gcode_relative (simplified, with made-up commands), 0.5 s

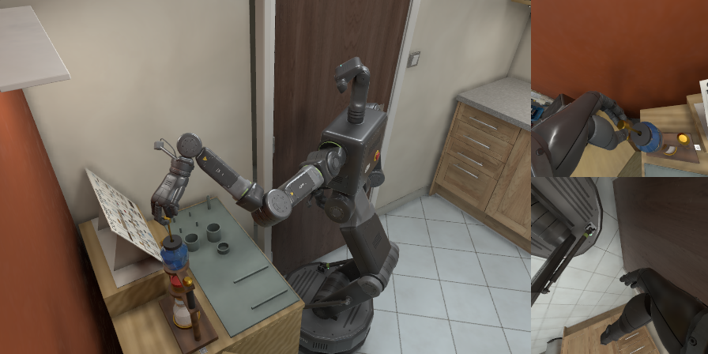R 91 -196 717, -81 -41 -42, 54 -26 -80, 96, tips 15 -12 123, 21 106 124, 4 106 125, -13 107 122, -28 104 102. L 261 748 1289, 1 2 -100, 1 -100 -2, 12, tips 15 -33 124, 23 -60 125, 6 -59 125, -10 -42 56, -22 -42 51. Base. Camera -422 1314 2055, 42 -68 -59, -85 -53 0

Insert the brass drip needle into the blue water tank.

T2 G91 G1 X0.1 Y0.1 Z-64.5 A0.0 B0.0 C0.0 S0.2
